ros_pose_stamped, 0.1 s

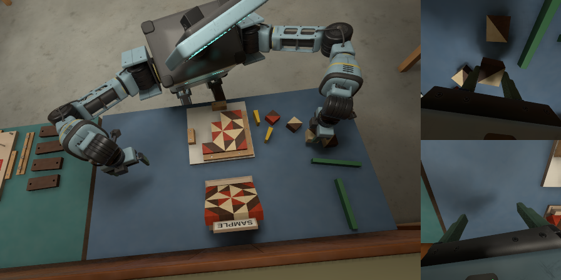R 457 -382 171, -1 0 -100, 0 100 0, 110. L 548 344 86, 0 0 -100, 90 -44 0, 47. Base. Camera 784 -106 937, -39 5 -92, 32 94 -9
right_pose: {position: {x: 0.4571, y: -0.3816, z: 0.1715}, orientation: {x: 0.000, y: -1.000, z: 0.000, w: 0.007}}
right_gripper: {position: 0.1100}
left_pose: {position: {x: 0.5481, y: 0.3435, z: 0.0857}, orientation: {x: 0.848, y: 0.530, z: 0.000, w: 0.000}}
left_gripper: {position: 0.0470}
base: {forward: 0.0000, left: 0.0000, turn_left: 0.000}

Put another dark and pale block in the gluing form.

right_pose: {position: {x: 0.4573, y: -0.3814, z: 0.1711}, orientation: {x: 0.000, y: -1.000, z: 0.000, w: 0.007}}
left_pose: {position: {x: 0.5384, y: 0.3180, z: 0.1067}, orientation: {x: 0.843, y: 0.537, z: 0.000, w: 0.000}}
left_gripper: {position: 0.0373}
base: {forward: -0.0001, left: 0.0000, turn_left: 0.000}
